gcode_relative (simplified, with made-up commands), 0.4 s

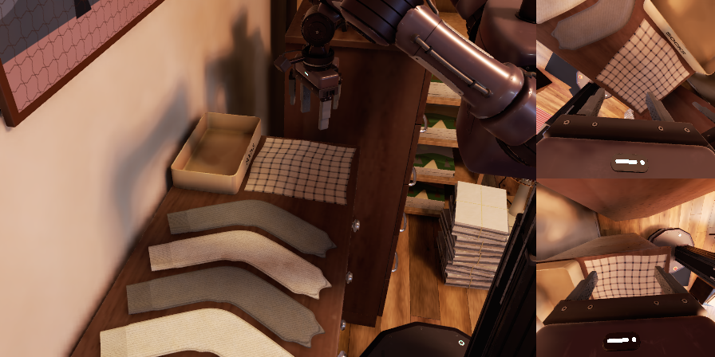R 468 -246 127, 0 0 -100, -100 2 0, 103. L 444 -55 195, 0 0 -100, 60 -80 0, 74. Base. Camera 332 947 766, 17 -78 -60, -98 -21 0

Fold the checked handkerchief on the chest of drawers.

T1 G91 G1 X0.9 Y9.2 Z-11.3 A0.0 B0.0 C0.0 S55.6
T2 G91 G1 X10.3 Y10.5 Z-33.3 A0.1 B0.2 C15.9 S55.6
